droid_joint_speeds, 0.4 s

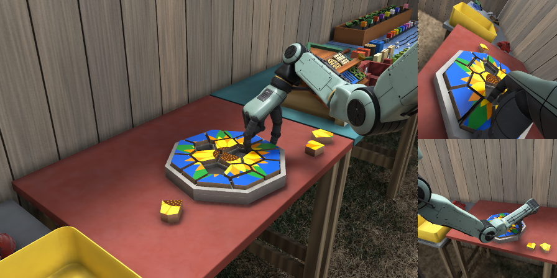R joints 35 33 66 37 -103 -93, 597 -226 55, 0 0 -100, 42 91 0, 44, tips 19 14 149, 20 99 150, 8 54 76, -14 52 67. Torso joints 727. Base. Camera 96 667 606, 54 -70 -47, -79 -61 0

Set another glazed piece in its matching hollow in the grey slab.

[0.01, 0.00, 0.06, 0.02, -0.05, 0.04, 0.53, 0.000, -0.016, 0.000, 0.000, 0.018, 0.000, 0.000, -0.004, 0.019, 0.000, -0.004, 0.014, 0.000, 0.000, 0.000, 0.000]
